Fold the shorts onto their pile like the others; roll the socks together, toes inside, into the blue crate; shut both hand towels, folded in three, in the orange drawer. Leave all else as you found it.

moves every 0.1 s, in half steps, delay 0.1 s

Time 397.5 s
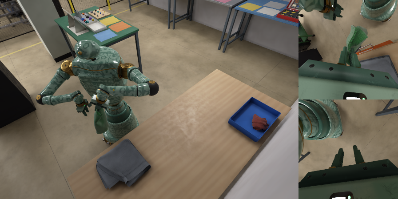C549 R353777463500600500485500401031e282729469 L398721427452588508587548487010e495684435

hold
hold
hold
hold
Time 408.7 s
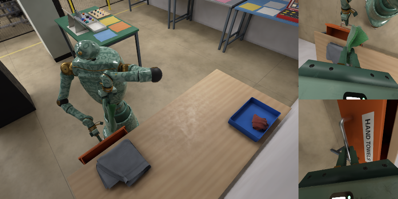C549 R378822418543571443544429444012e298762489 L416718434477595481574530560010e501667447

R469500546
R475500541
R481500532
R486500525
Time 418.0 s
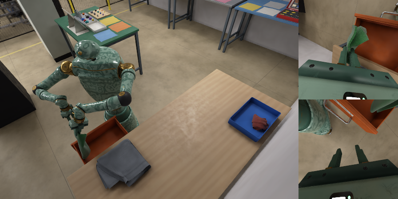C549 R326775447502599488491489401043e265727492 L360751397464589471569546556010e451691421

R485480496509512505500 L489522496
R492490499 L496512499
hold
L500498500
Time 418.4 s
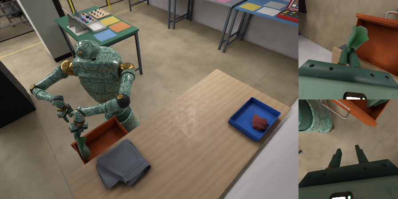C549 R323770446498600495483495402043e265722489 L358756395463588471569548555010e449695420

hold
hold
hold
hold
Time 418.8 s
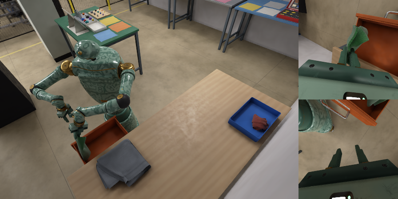C549 R323770446498600495483494402043e265722489 L358756395463588471569548555010e449695420

hold
hold
hold
hold
hold
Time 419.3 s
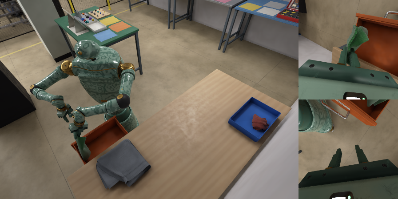C549 R323770446498600495483494402043e265722489 L358756395463588470569548555010e449695420

hold
hold
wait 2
L500506502
L502516502
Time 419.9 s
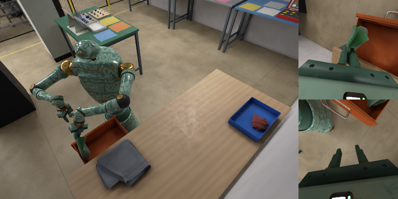C549 R323770446498600495483494402043e265722489 L358756395463588470569548555010e449695420

L505526503
L507534507
L510538510498500502500
L514540512496500503500
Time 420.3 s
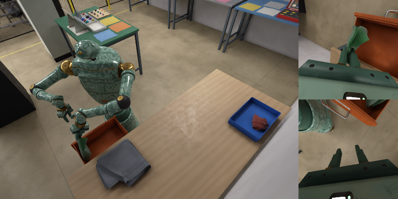C549 R323770446498600495483494402043e265722489 L358762396463588470569548555010e449698420

L521538517497500505500
L526536524497500505500
L531532527497500505500
L531532527497500505500
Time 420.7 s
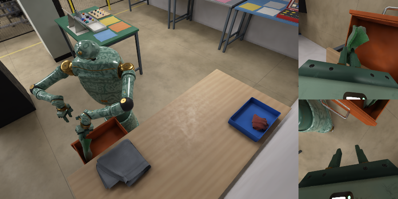C549 R323770446498600495483494402043e265722489 L363770399461586469567550554010e454704420

L531532525
L531536525498500502500
L528536524496500503500
L526534524497500505500
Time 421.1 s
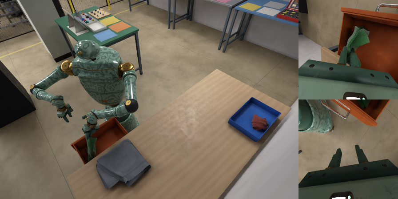C549 R323770446498600495483494402043e265722489 L369778405459585467566553553010e461709422

L528534522
L528536522498500502500
L524532520496500503500
L521528519497500505500
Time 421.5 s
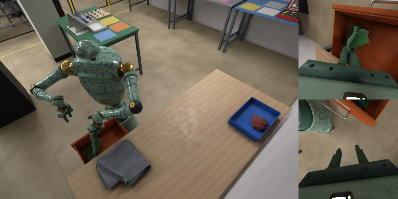C549 R323770446498600495483494402043e265722489 L375786409457584466565555552010e467716424

L517520515
L512514508
L505506505
L500502502
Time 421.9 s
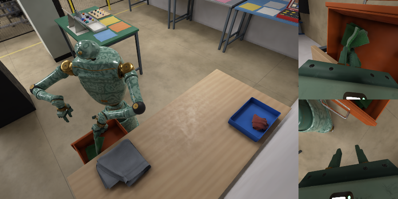C549 R323770446498600495483494402043e265722489 L379791412456583465564556552010e471720426

hold
hold
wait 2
L503502504
L507510507500500498500
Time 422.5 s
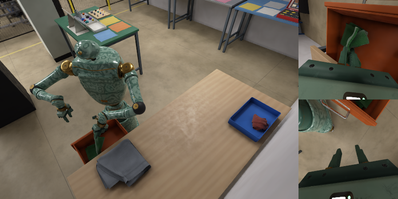C549 R323770446498600495483494402043e265722489 L379791412456583465565556552010e471721426

L514518512502500498500
L517524515504500497500
L521528519503500495500
L524532520505500493500e505506503
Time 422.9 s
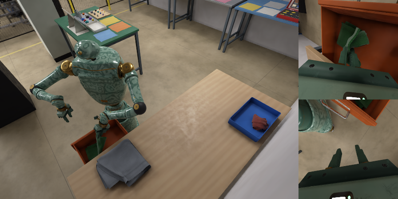C549 R323770446498600495483494402043e265722489 L382796415458584467566554553010e472722427

L524534522505500493500e503506504
L524534522505500493500
L524534522505500493500
L524536522507500493500
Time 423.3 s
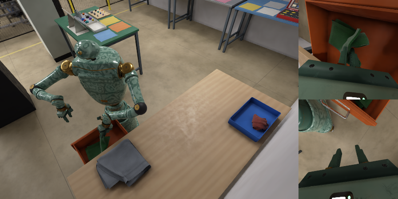C549 R323770446498600495483494402043e265722489 L387803419462587470568548554010e473724428

L524536522508500490500
L526536522512500486500
L526536524513500483500
L526536522513500483500
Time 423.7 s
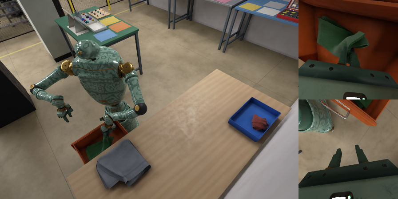C549 R323770446498600495483494402043e265722489 L393811424470592476572539557010e473727429

L526536520513500483500
L524534520515500481500
L519530517515500481500
L517526513513500483500
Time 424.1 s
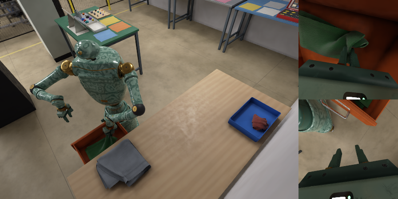C549 R323770446498600495483494402043e265722489 L398819428482597486576523561009e470727428

L512518510510500486500
L507512507507500491500
L503506504503500495500
L500502502502500498500
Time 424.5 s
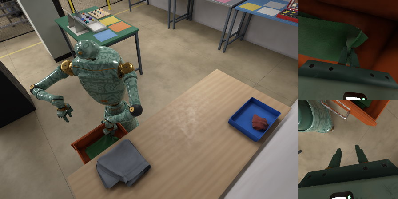C549 R323770446498600495483494402043e265722489 L400823430490599492577513562009e465728427

hold
hold
L502500500
L502502502
L502506502502500498500
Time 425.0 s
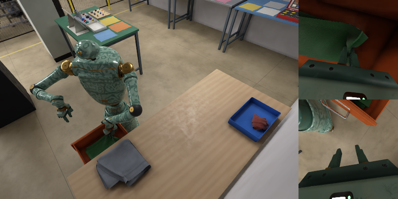C549 R323770446498600495483494402043e265722489 L400823430490599492577512562009e465728427

L502508502
L502508502
L502506502502500498500
L502506502
